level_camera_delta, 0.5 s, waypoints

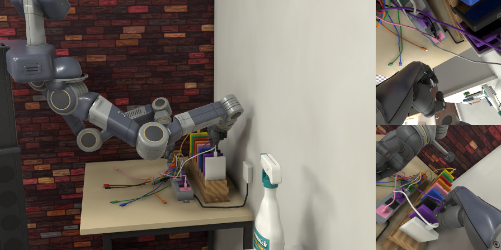R 91 563 1741, -1 99 15, -27 -15 95, 0, tips 16 48 121, 15 61 126, 7 45 63, -10 43 56, -22 42 51. L -59 547 1683, 22 -5 -98, 12 -99 8, 10, tips 17 -29 106, 17 -65 108, 6 -43 74, -10 -41 66, -22 -39 59. Base. Camera 739, 0 26 97, 100 1 0

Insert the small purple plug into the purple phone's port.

R502512496499500500501t505529483i509458477m500500500r500499500l501500500 L501501500500500500500t501501500i500500500m500500500r500500500l500500500 B500500500
